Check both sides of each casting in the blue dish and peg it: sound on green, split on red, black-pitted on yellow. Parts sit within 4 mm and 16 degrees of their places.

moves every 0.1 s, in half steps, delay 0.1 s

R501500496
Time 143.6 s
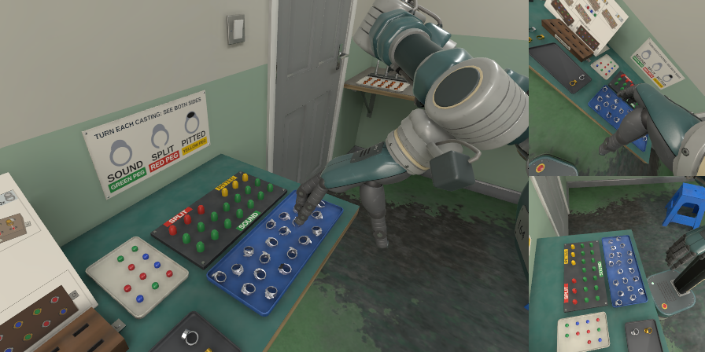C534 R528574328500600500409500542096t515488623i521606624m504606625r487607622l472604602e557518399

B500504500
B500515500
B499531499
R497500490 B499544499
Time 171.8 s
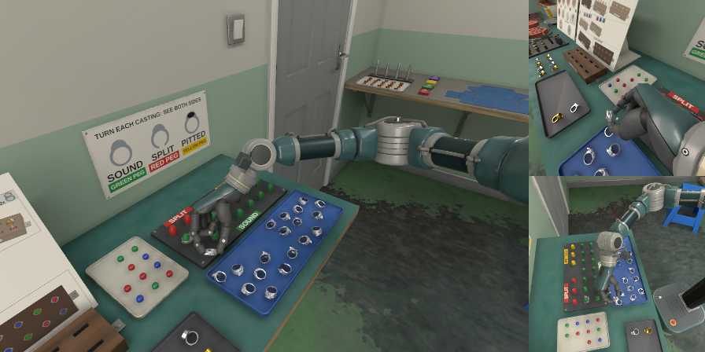C534 R472618358504583444400507503010t515529624i515565625m507544572r490540564l478539558e576575400

R473508530565488509500e464460492
R472504532562490507500
R473502530557490507500
R477506525547490506500
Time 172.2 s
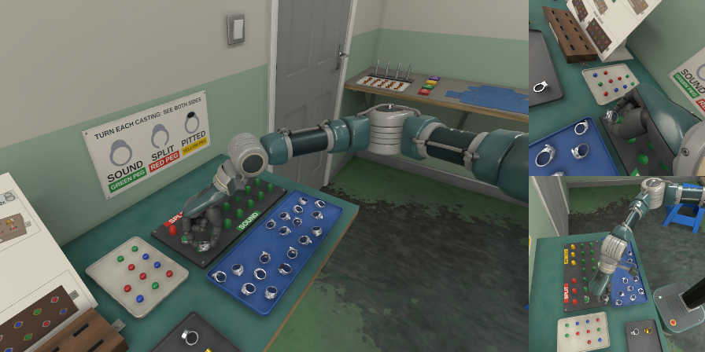C534 R466621366502599487400501496010t515529624i515565625m507544572r490540564l478539558e569567398

R482510519536494506500
R492514510520496504500
R499514502
R501510498502500501500
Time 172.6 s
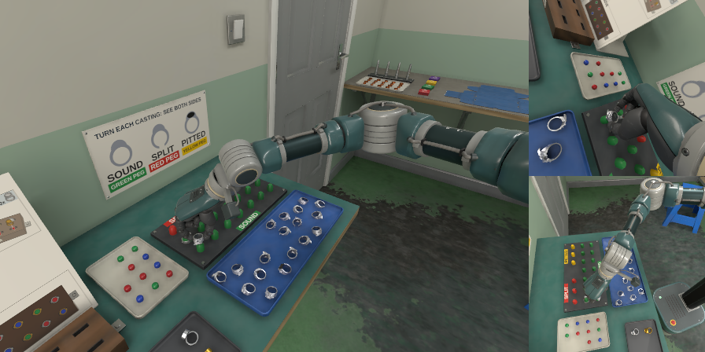C534 R462623372499599513400500491010t515529624i515565625m507544572r490540564l478539558e565565396

hold
hold
hold
R503502499
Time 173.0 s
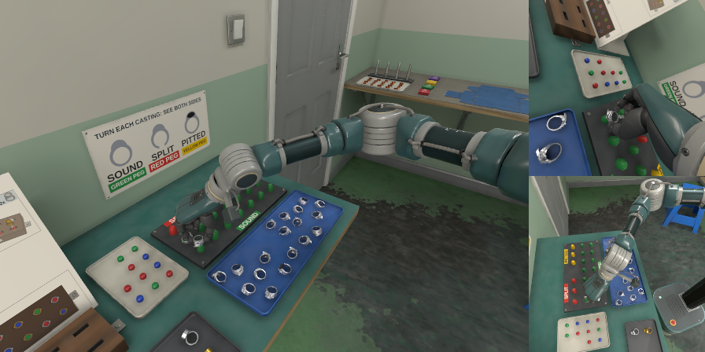C534 R462625372498599514400500491010t515529624i515565625m507544572r490540564l478539558e564566396

R504508500
R504514500
R503518497
R501520496
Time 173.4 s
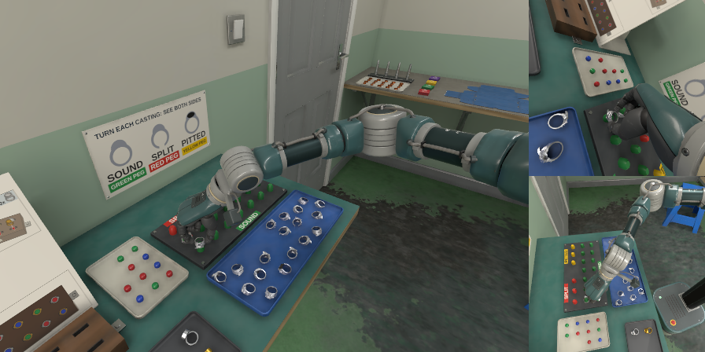C534 R463627372498599514400500491010t515529624i515565625m507544572r490540564l478539558e565567396

R501518496
R501514498
R501508498
R501504496
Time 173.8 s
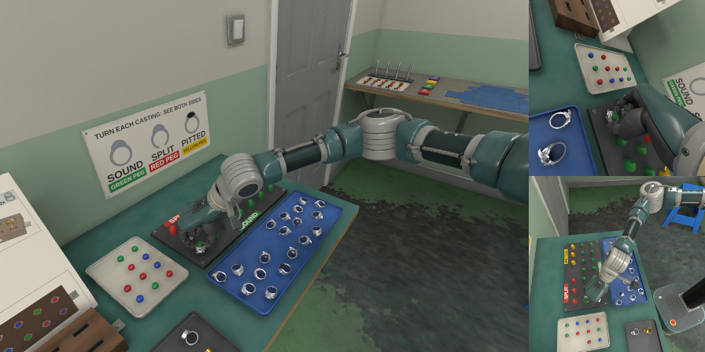C534 R462630372498599514400500491010t515529624i515565625m507544572r490540564l478539558e565569396

hold
hold
hold
R501496498t501502500i500498500
Rt500501500i500499500
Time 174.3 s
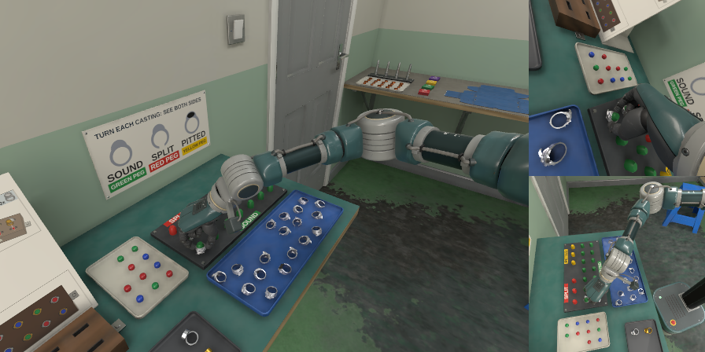C534 R463631372498599514400500491010t515529624i515565625m507544572r490540564l478539558e565569396

R501492498t500499500i500501500
R501488498t500498500i500502500
R501476496t500497500i500503500
R506466496500502500500t500496500i500503500
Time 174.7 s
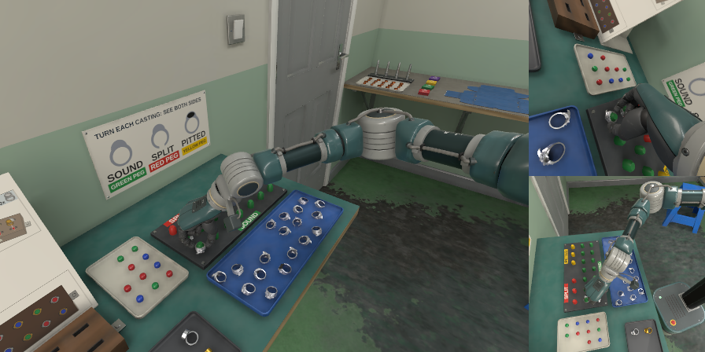C534 R462629372498599514400500491013t515528625i515567626m507544572r490540564l478539558e565569396

R528464494498510499500t500496500m500500501r500500501l500500501e518480514
R556470490494520500500m500500502r500500502e538484524
R586484484491530501500i500501500e560492532
R608496482489538500500l501500501
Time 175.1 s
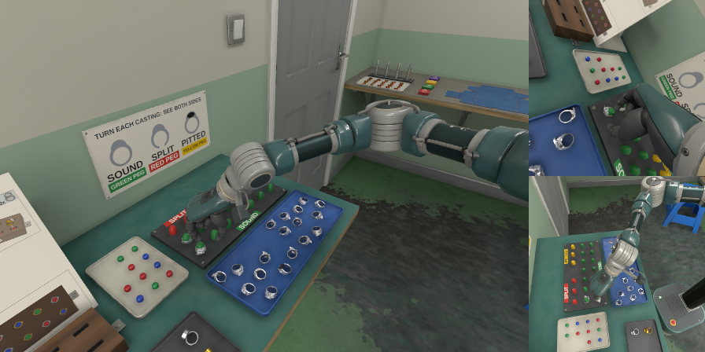C534 R470623371499599511400499501018t515524625i515569626m507544573r490540565l478539559e569565399

R617506481489540500500
R615514481489540500500
R595518482489534500500
R572516485492526499500
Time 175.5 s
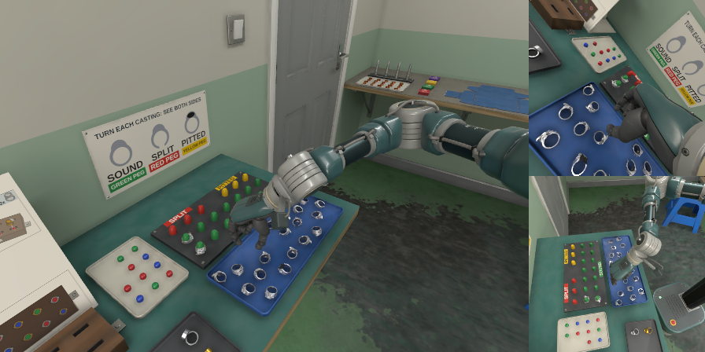C534 R494624367500600503404499529019t515523625i515570626m507544574r490540566l479539559e585567405

R540510490496514499500
hold
hold
R499500497500500500500
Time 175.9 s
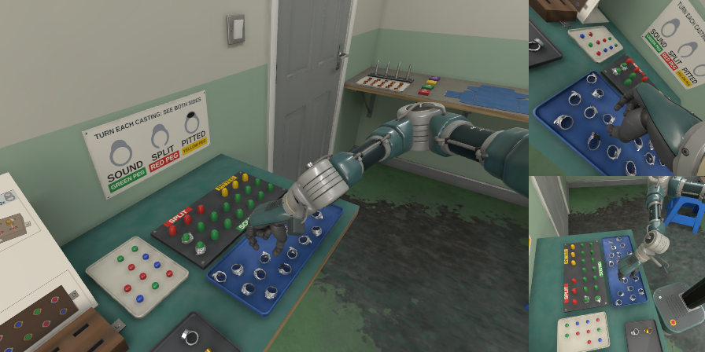C534 R501626365500600500407500537019t515523625i515570626m507544574r490540566l479539559e591569406

R501500498m500500501
hold
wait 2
R501510498e501496498
R501522498
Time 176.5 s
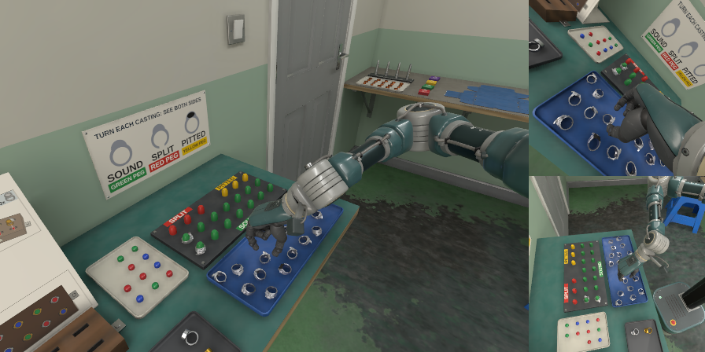C534 R501626366500600500407500537019t515523625i515570626m507544574r490540566l479539559e591569406

R501530498
R501530496
R501520496
R501514496
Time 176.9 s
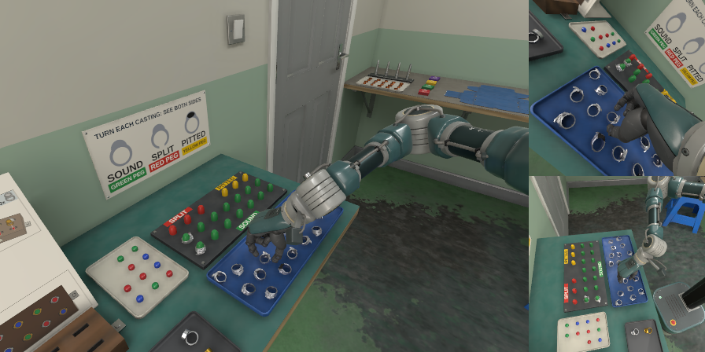C534 R501632366500600500407500537019t515523625i515570626m507544574r490540566l479539559e591570405

hold
hold
hold
Rt501506500i500494500
R499500497
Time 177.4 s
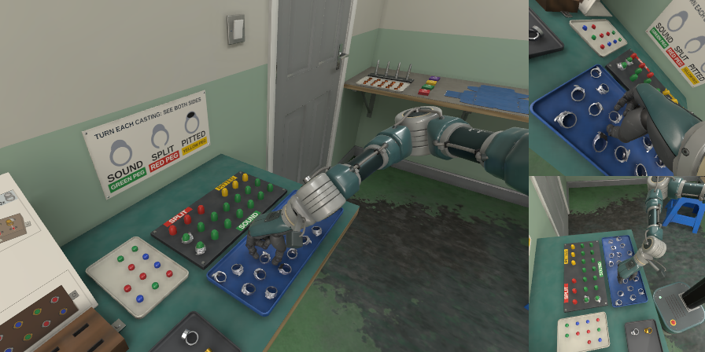C534 R501634365500600500407500537018t515523625i515570626m507544574r490540566l479539559e591571405

Rt500506500i500493500
R501500498t500505500i500493500
Rt500502499i501492499
Rt500503499i501494498m500500499
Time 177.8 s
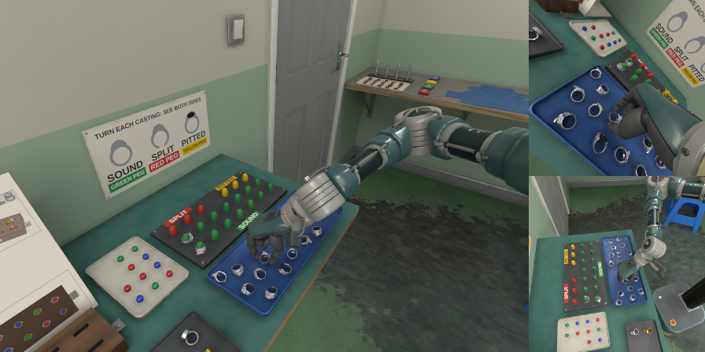C534 R501633366500600500407500537010t515529625i515566627m507544574r490540566l479539559e591571405

R503496497m500500498r500500499l500500499
R501484496i500497499r500500498l500500498
R498472493492500499500m500500498
R498466484480500496500
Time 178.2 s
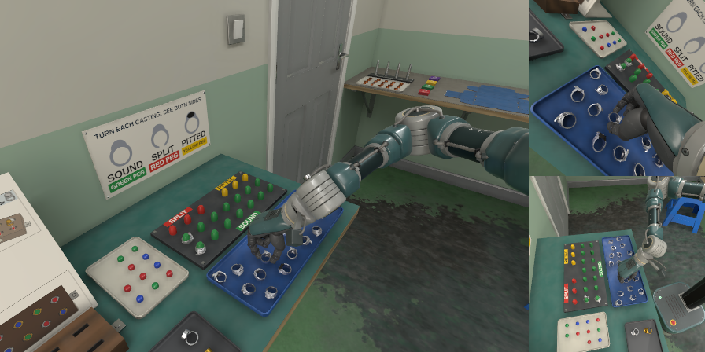C534 R501632365500600499407500537011t515528625i515564626m507544573r490540564l479539558e591571405

R498468473464500494500
R495472464449500493500
R495472457437500490500
R494470455433500489500
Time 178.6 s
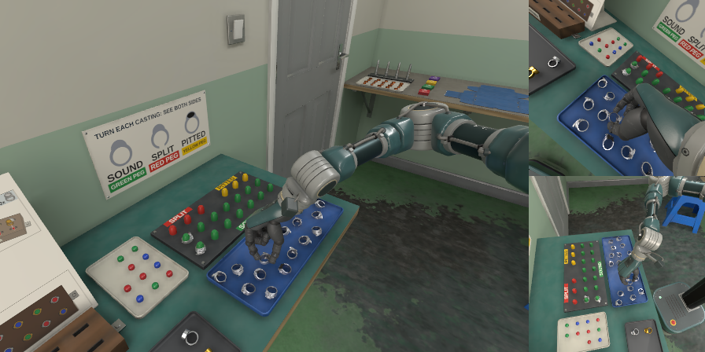C534 R500625358504595470408515535011t515528625i515564626m507544572r490540564l479539558e593569406

R493464458431500490500
R491452462429502489500
R491438468429502489500
R489428474428500491500e500518496
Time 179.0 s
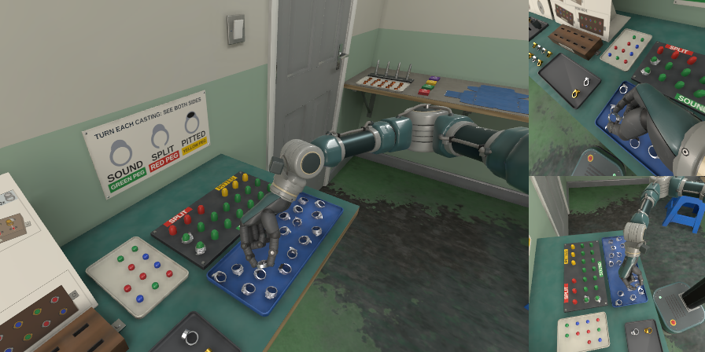C534 R499616349511568428410537522011t515529625i515564626m507544572r490540564l479539558e594570406

R486418486428500491500e496520494
R486408497429500489500
R486404508431500490500
R485402518433500491500
